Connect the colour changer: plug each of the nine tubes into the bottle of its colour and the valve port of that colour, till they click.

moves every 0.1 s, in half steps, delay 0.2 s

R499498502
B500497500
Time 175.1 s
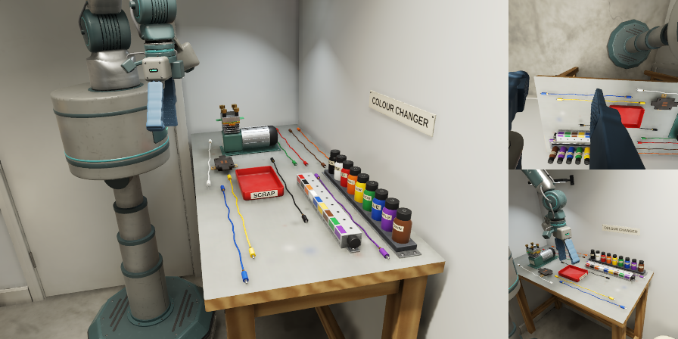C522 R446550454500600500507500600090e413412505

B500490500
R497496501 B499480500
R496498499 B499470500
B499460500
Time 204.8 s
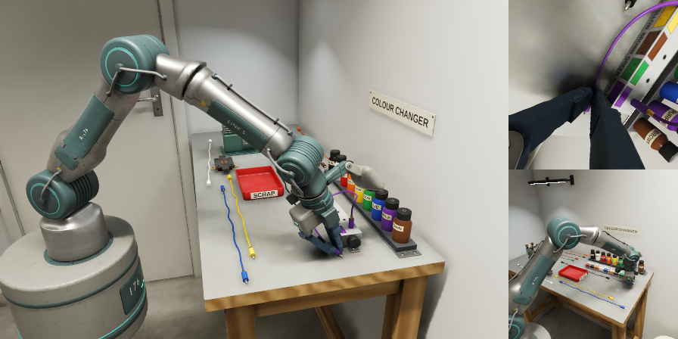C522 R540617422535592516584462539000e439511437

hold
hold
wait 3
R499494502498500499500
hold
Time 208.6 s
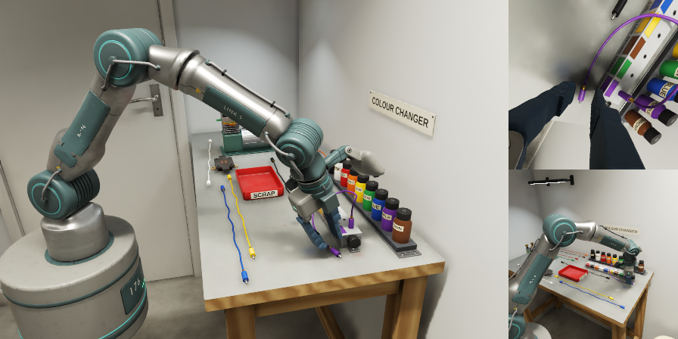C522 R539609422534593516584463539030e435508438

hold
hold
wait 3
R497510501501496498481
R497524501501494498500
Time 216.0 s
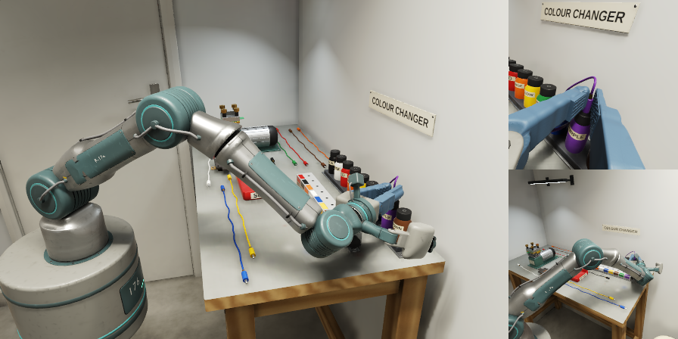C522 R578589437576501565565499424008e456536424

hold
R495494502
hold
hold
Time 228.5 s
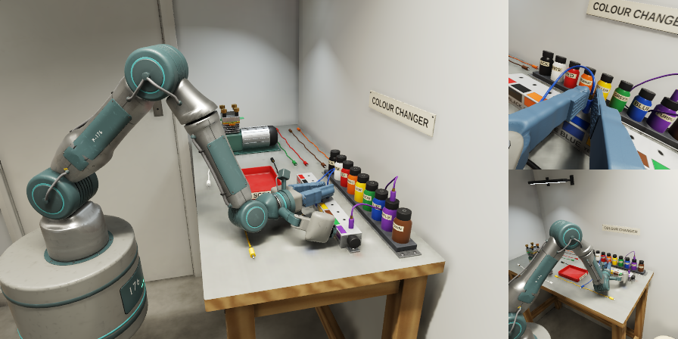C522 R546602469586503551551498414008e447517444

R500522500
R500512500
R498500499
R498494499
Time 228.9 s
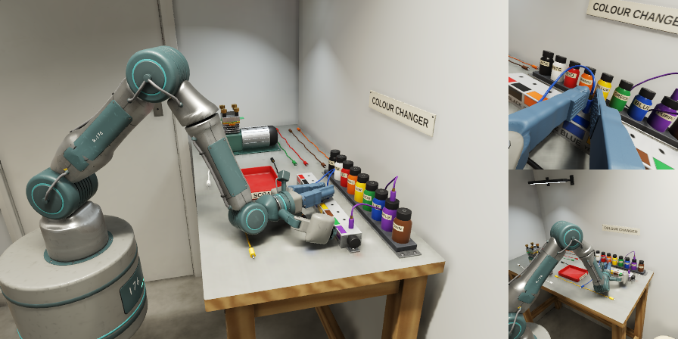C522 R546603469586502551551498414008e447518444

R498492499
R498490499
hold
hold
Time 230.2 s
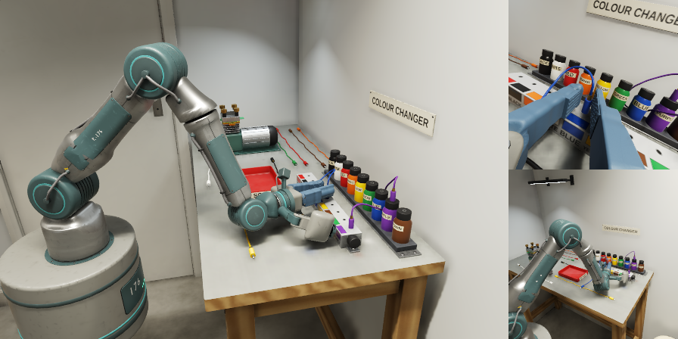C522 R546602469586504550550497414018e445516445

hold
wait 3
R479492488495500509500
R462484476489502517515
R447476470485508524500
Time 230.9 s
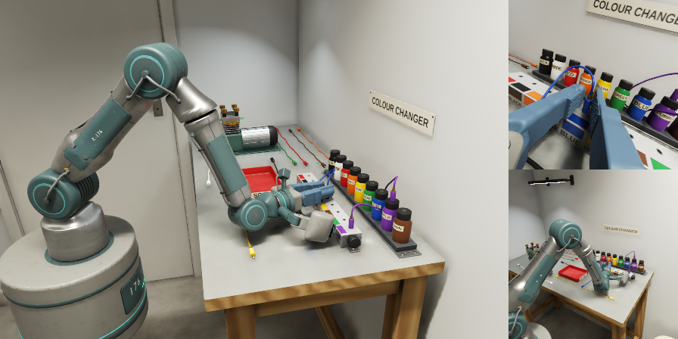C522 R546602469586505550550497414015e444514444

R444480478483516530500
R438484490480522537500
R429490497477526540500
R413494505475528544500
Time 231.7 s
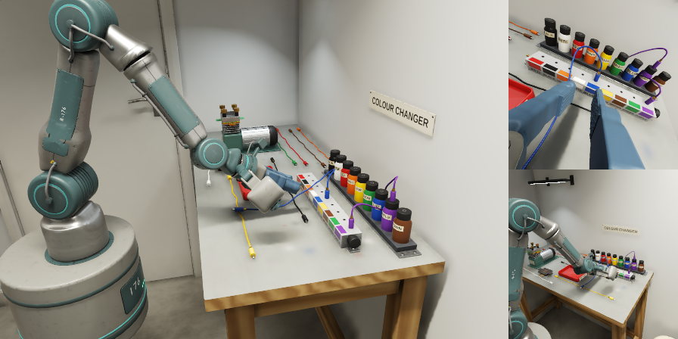C522 R517598465580557519528493404030e400489456

R406512519470508540500
R417518517469508540500
R420524516469512544500
R429524513472518547500
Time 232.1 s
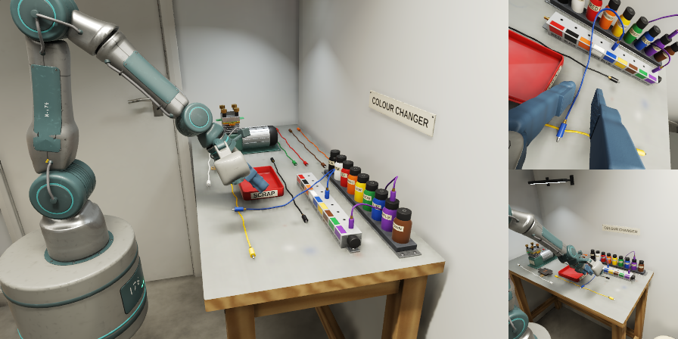C522 R499599468562578502525482405030e387486458

R442524507475522546500
R457524501475526544500
R469524497478528543500
R481520495483522534500
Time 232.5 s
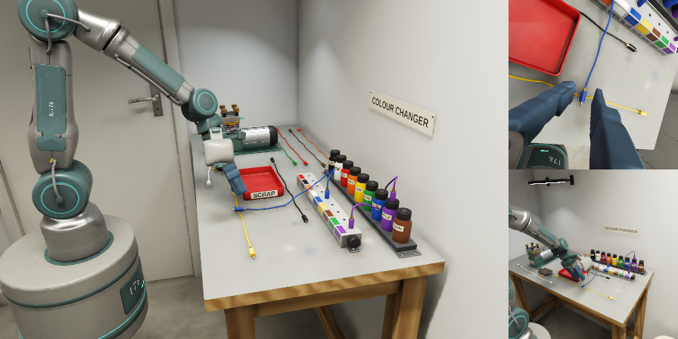C522 R484604470534591478521470407030e390487462

R489516494490514522500
R494510494
R497504497499502504500
hold
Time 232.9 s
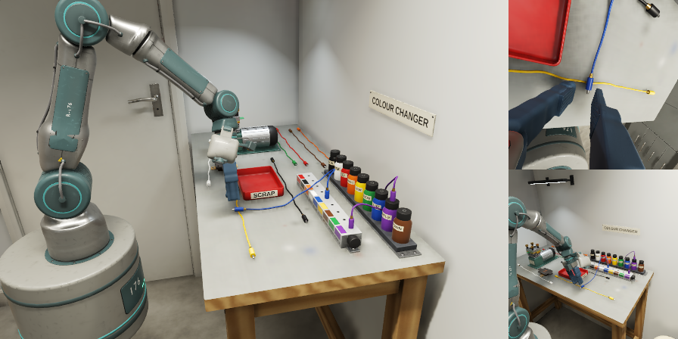C522 R480608469508593464514463408030e403490467

hold
hold
hold
R501498498
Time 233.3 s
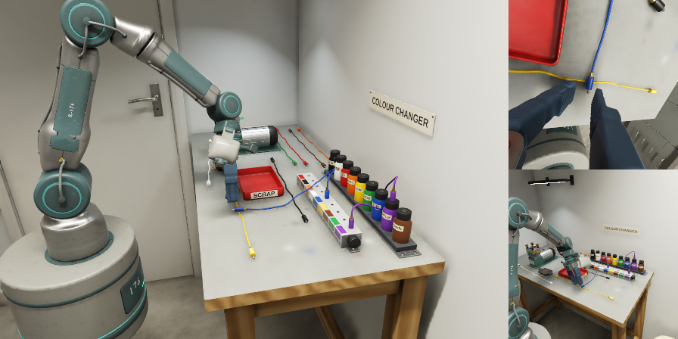C522 R479609469506593463514463408030e405491468

hold
R499498497
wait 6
R493510491500490500490
R489524483501480498500
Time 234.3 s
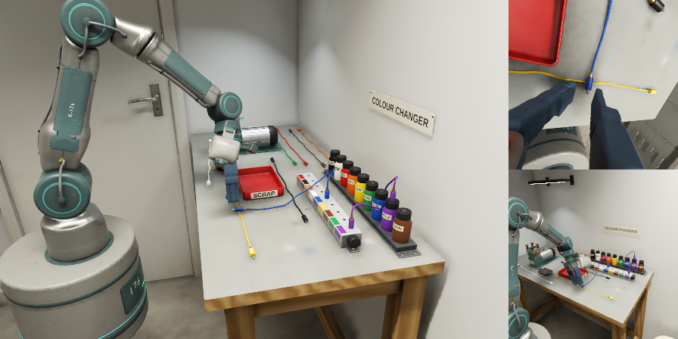C522 R480609469506593463514463408030e405491468

R490532479501484498500
R497530484
R502526490
R501520496
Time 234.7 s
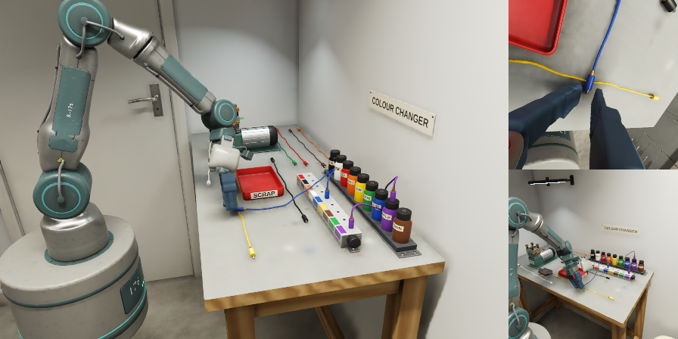C522 R478614466510593464523463410020e404491467

R512508502
R528508504
R544508508
R549508507499500497494
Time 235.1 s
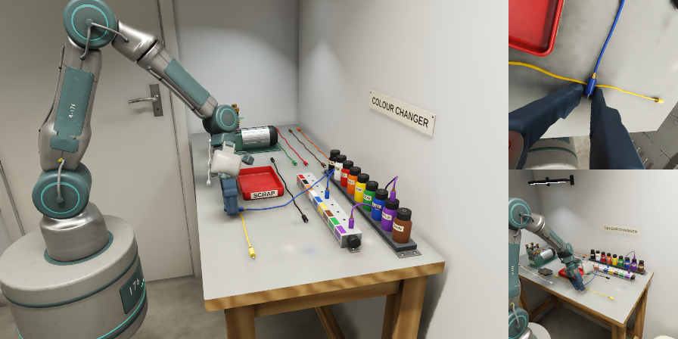C522 R479617466509593464523463410019e407492468

R537512505
R518514502497502497491
R504512499
R503514499499502497494
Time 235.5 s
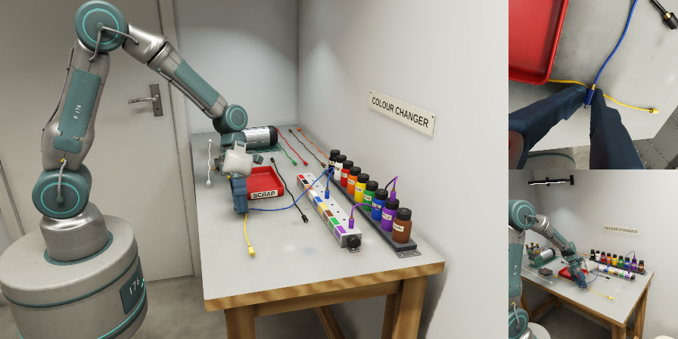C522 R485617468509593465524463410012e412494469

R503514499500500500494
R504514499500500500494
hold
hold
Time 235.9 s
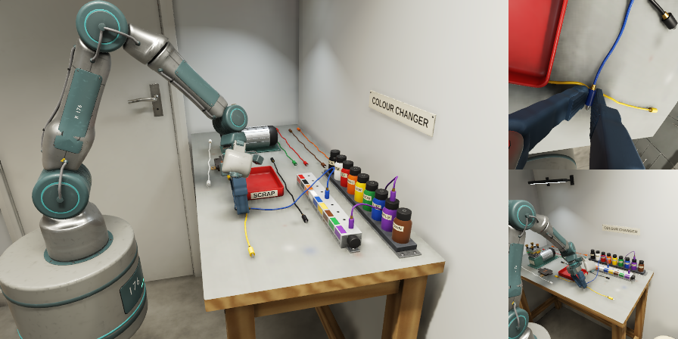C522 R485617468510592463523462410010e413494470

hold
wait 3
R503504499
R503496499
R503494499
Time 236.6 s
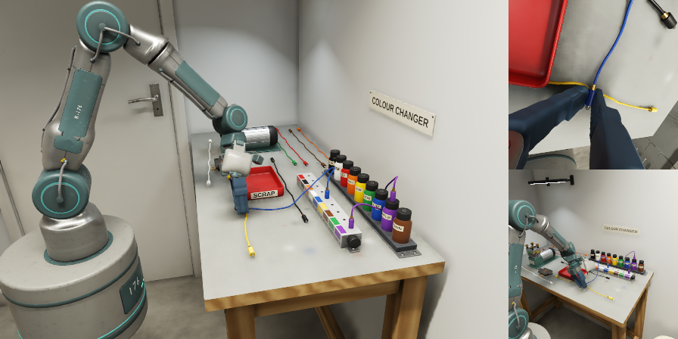C522 R485617468510592463522461410010e413494470

R500492500502500501510
R498492499500500500505
hold
hold
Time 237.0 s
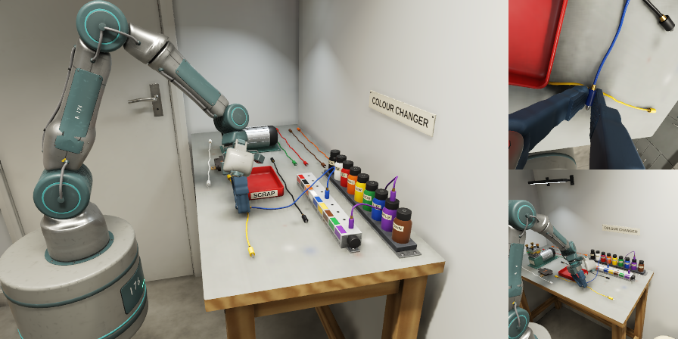C522 R486616468509593464523462410016e412494469

hold
hold
R498494499
R496484505
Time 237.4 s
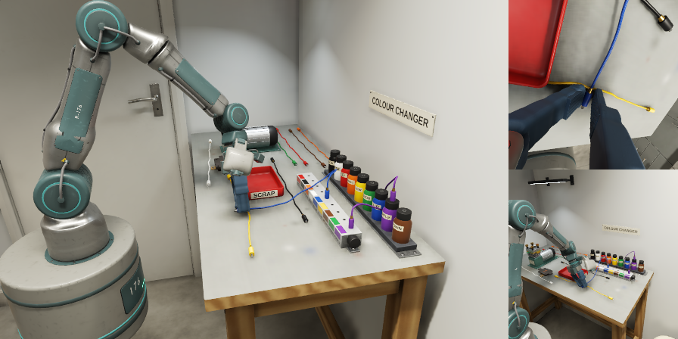C522 R486616468510593463523462410015e412494469

R494472511500500500515
R494466511
R497466503
R498476499
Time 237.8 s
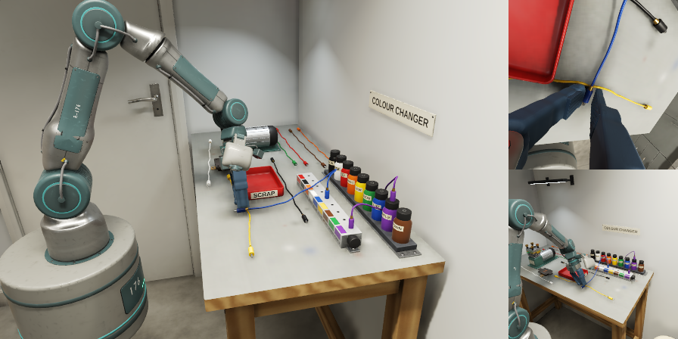C522 R486613469510592463523462410019e410493469

hold
hold
hold
hold
hold
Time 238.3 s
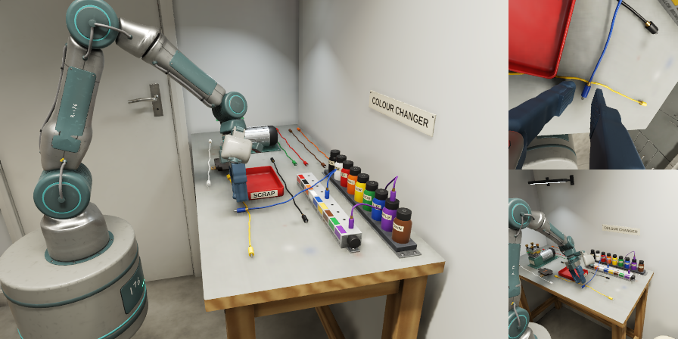C522 R485609469509593463523462410030e408492468

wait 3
R482504496502506501490
R467510490502512501500
R458514487501514498500
R460514488500514500500
R475520487
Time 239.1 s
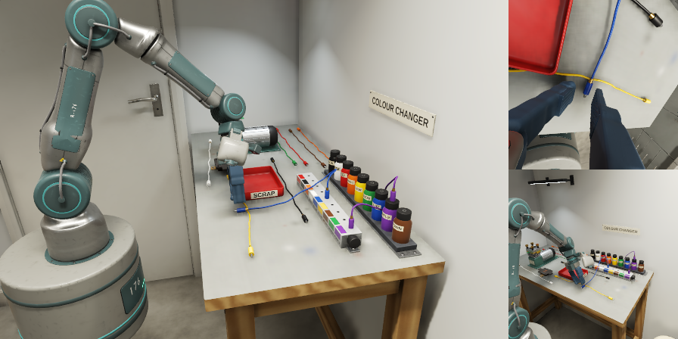C522 R482610469508593464519463409029e407492468

R492528487500504500500
R500528489
R499518496
R511508500
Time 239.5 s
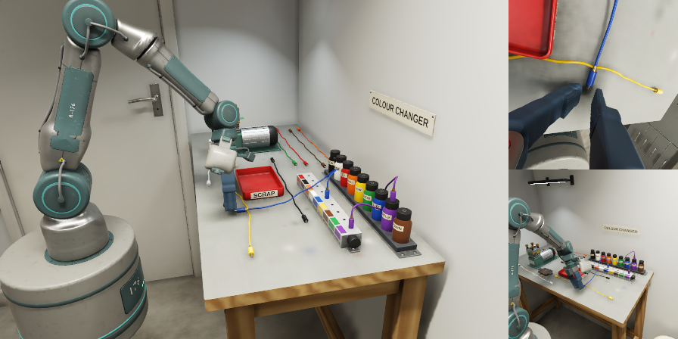C522 R477615466506593463513463408020e407492468

R525508501
R539508504
R544508501
R547508500
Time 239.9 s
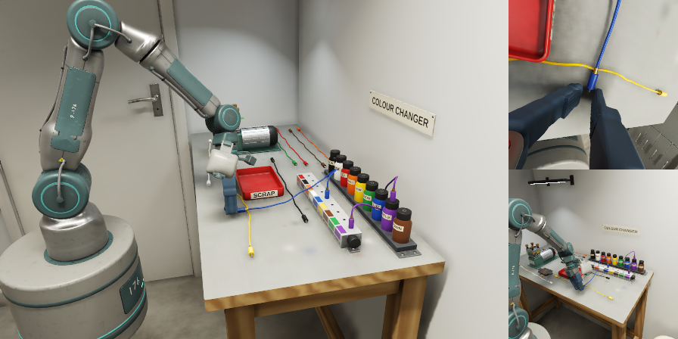C522 R479617467505593464514463408020e409492468

R543510499497502497494
R532512499
R520514499497502497491
R505512498
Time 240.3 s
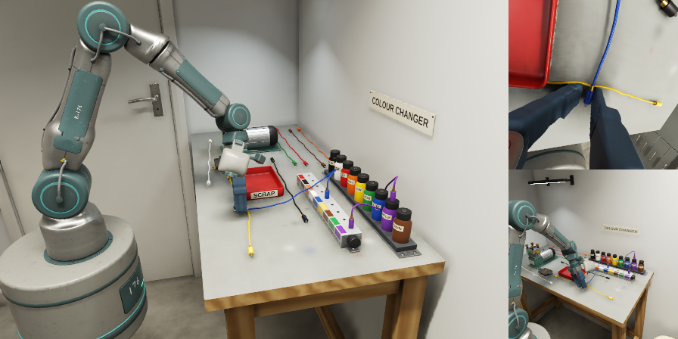C522 R485617468505593464515464408020e414495469

R503514497498502499489
R503514497
R503514497500500500500
hold
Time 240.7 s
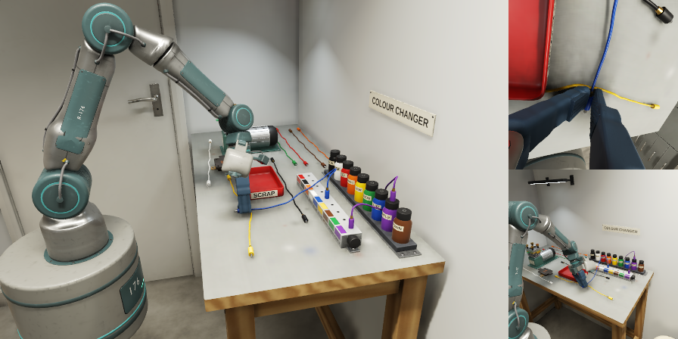C522 R487617468506592462513462408006e416495470

hold
hold
hold
hold
R503504497
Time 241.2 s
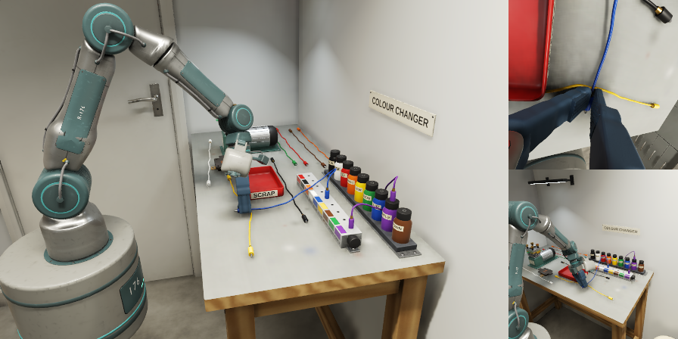C522 R487617468506592462513462408006e416495470

R503496497
R503494497
R501492498502500501510
R498492499500500500509
hold
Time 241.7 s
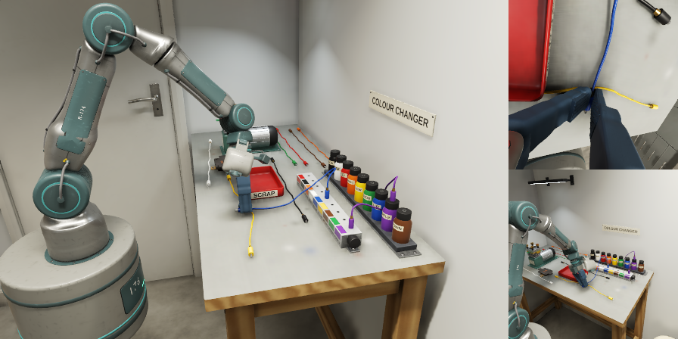C522 R488617468506593463513462408006e415495470

hold
hold
R499498497
R501500496
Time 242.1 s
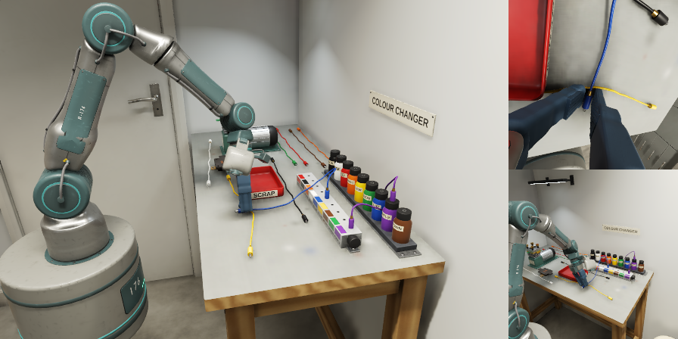C522 R488616468506593463513462408015e415495470

R501508496
R501516498
R499518497
R499518497500500500497
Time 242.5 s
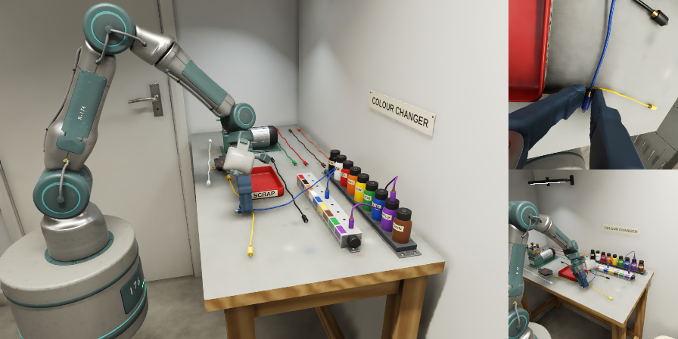C522 R488616468506593463513462408014e415495470

hold
R499518496497500501487
hold
hold
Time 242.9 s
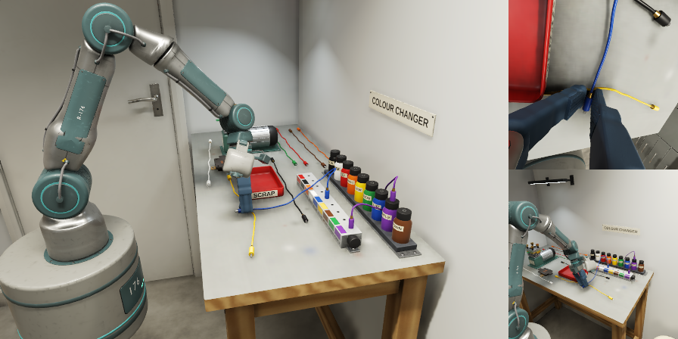C522 R488617468507593464513464408009e416495470

hold
hold
hold
hold
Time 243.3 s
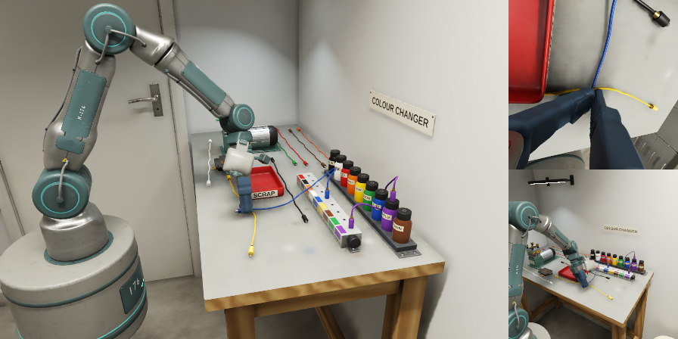C522 R488617468507593463513462408000e416496470

hold
hold
hold
R499504496
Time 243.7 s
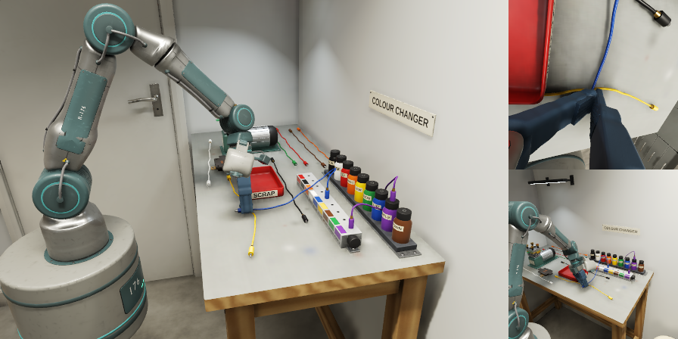C522 R488617468507592462513462408000e416496470

R499496496
hold
R497498497
hold
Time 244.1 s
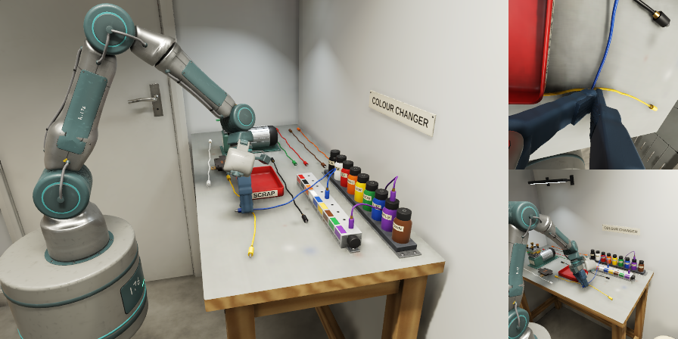C522 R489617468506593462513462408000e416495470

R498498499
R498498499
hold
hold
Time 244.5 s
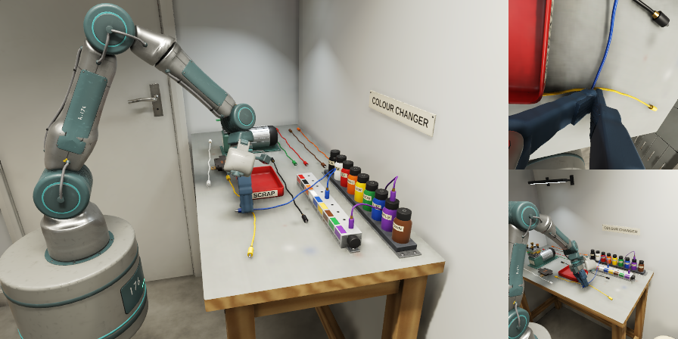C522 R489617468506593463513462408000e416495470

hold
hold
R495478507501498496530
R491454514502498494500
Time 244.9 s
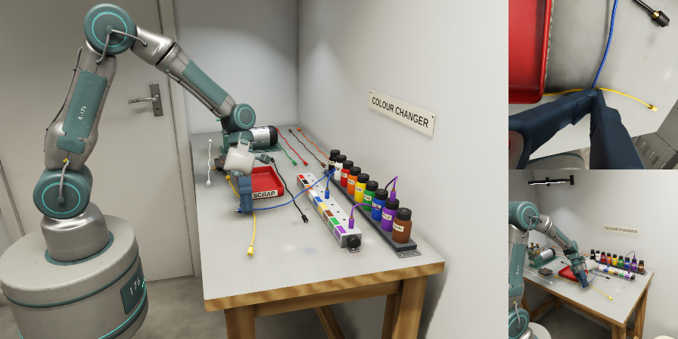C522 R489617468506593463513462408000e416495470

R475434516503498491500
R463434514503496492500
R460460505501498498500
R467496492500502506500
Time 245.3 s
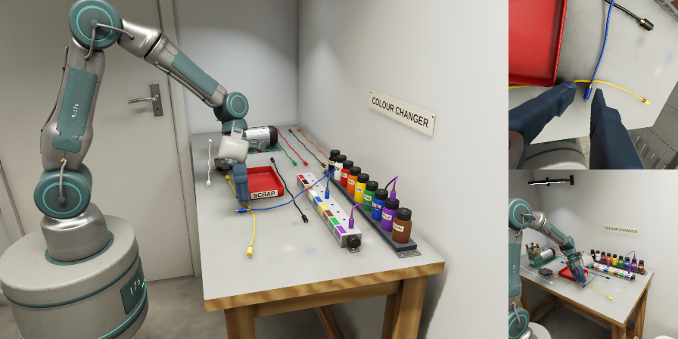C522 R484606471512593464513463408030e404491468

R480524484498504510500
R491530484497504508500
R495518490
R498504495499502502500
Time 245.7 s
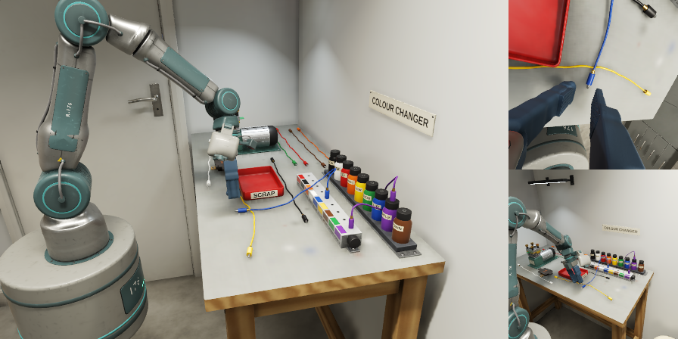C522 R480607469507593464514463408030e403490467

R496498499
hold
R498498499
hold
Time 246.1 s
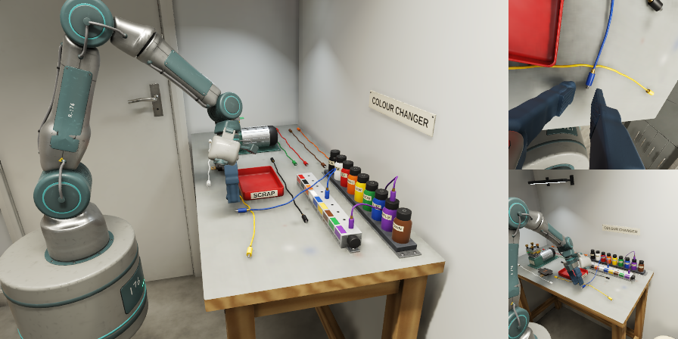C522 R480609469506593463513462408030e405491468

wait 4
R481510493500506500491
R466522488500512500500
R471530485500510500500
R488530485
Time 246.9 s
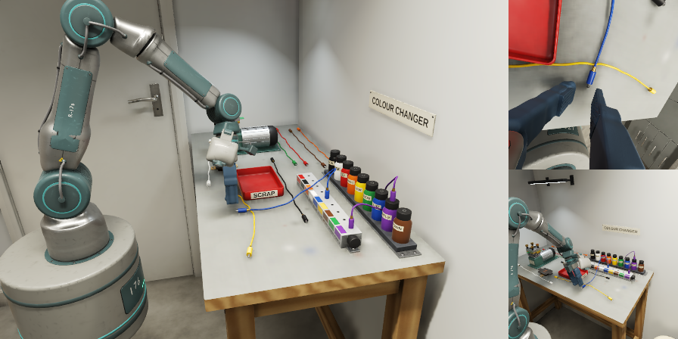C522 R477612468504593463509462408024e405491468

R498528489
R501520496
R511510500
R523508500
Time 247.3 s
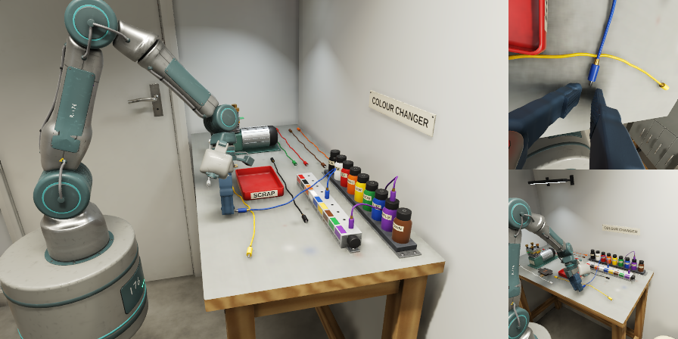C522 R475617466503593463508463408020e407492468

R536508500
R543508499
R544508497
R544510497
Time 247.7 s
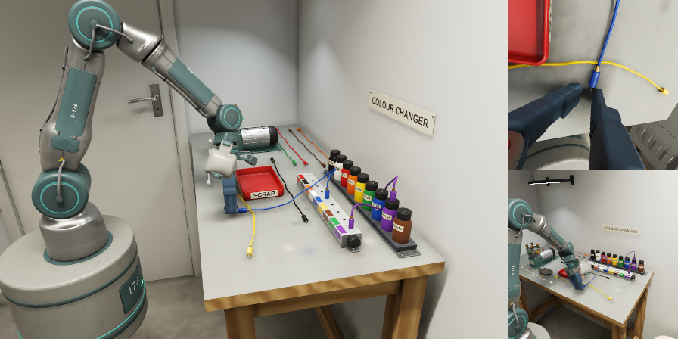C522 R478616467503593464509464407021e410493468

R544508495
R543510494497504497493
R529512496
R518514498497502497491
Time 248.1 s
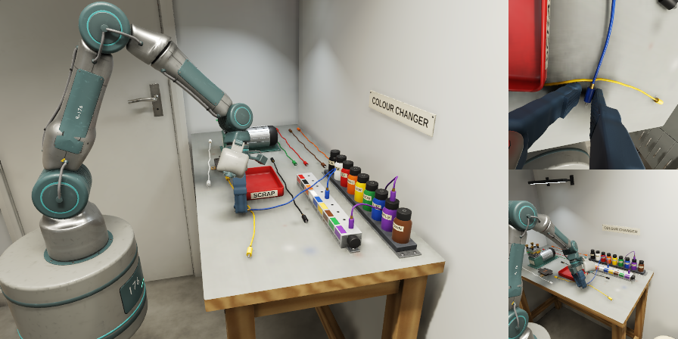C522 R485616467502593464509464407021e414495469

R508516496
R501510498497502497489
hold
hold
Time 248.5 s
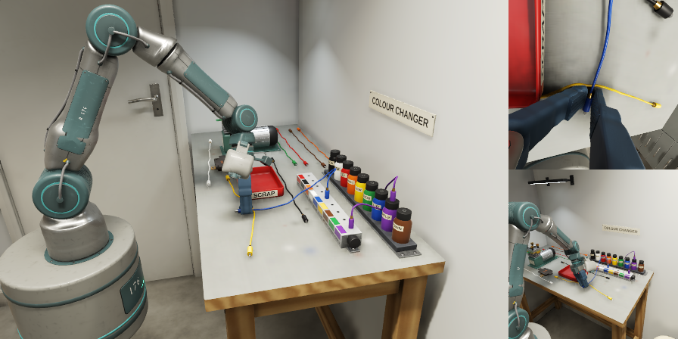C522 R488618467503593463508463407010e417496470

hold
hold
hold
hold
hold
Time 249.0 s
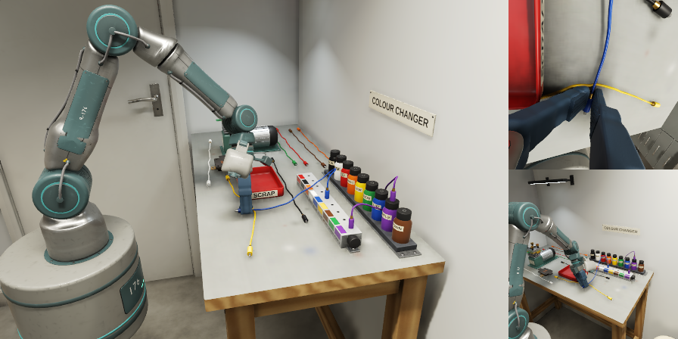C522 R488618467503592462508462408008e417496471

R503494499503500499500
R505472498504500495500
R511442500513496481500
R516418504522492463500
R526402503528488453500
R537396505527488448500
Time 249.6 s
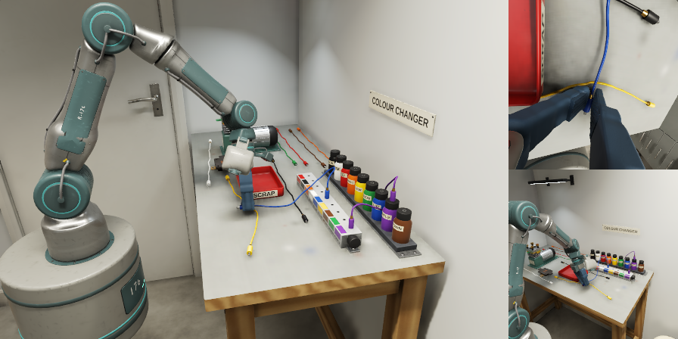C522 R490613467508594465507465407008e412494468

R545388504525490448500
R552382504522490444500
R556376503520490445500
R563376502517490449500
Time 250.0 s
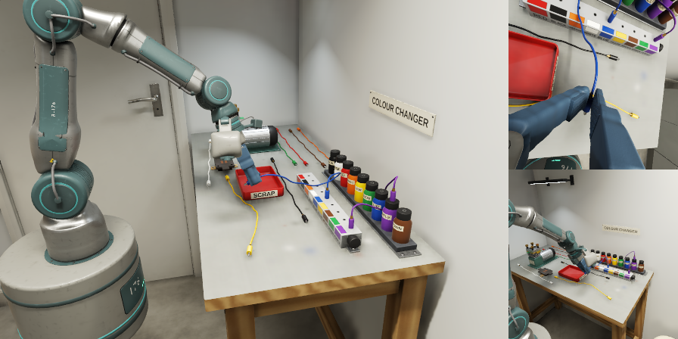C522 R498589468547587487504483402008e385486459

R572380496513494452500
R582388491511494453500
R593402485509496457500
R596418477507496462500
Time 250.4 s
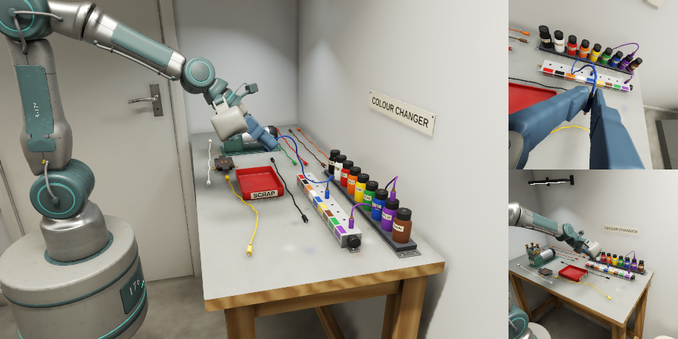C522 R513565468575566499506492401008e377485457

R573446480505498474500
R542470483503498486500
R524484487501500492500
R521488489500500494500
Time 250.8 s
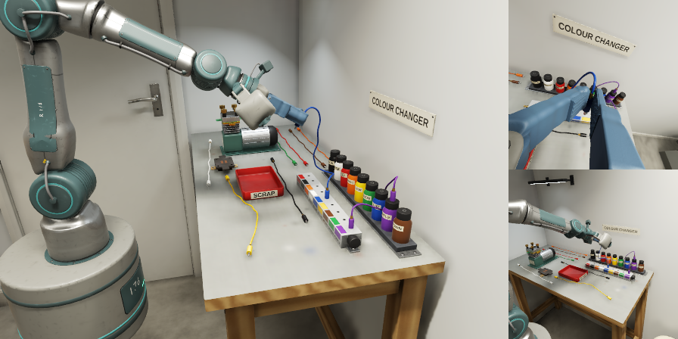C522 R529552466587549504507495400008e383486457

R525490490500500494500
R522490491500500494500
R522490491501500492500
R522488493501502492500
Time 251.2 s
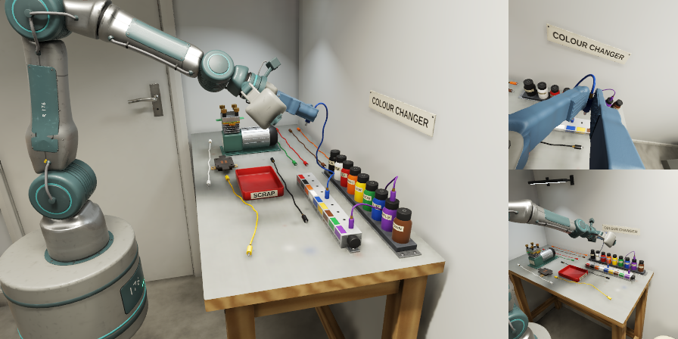C522 R535549463590544505508495400008e388486457

R522490493501502492500
R531488490501500492500
R566488477502498484500
R604488465503498475500
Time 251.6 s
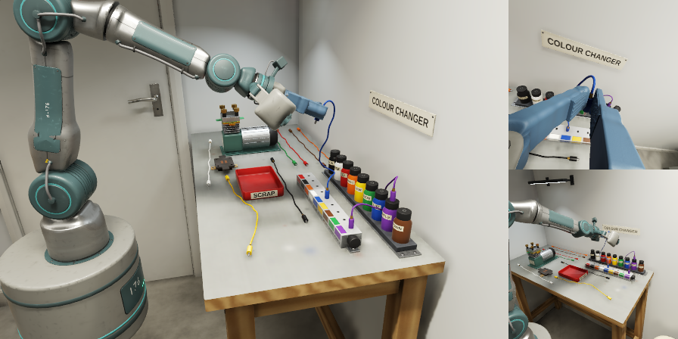C522 R539548462592540505507496400008e391487457

R623496455502496471500
R617506453502496471500
R597528456503496474500
R572554465504496478500
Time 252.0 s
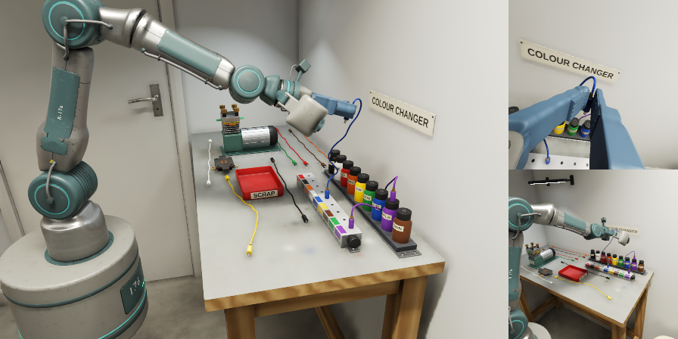C522 R558546456596527507509496400008e408491455

R536584477504494482500
R507606486505492485500
R496614494507490486500
R503608499507490486500
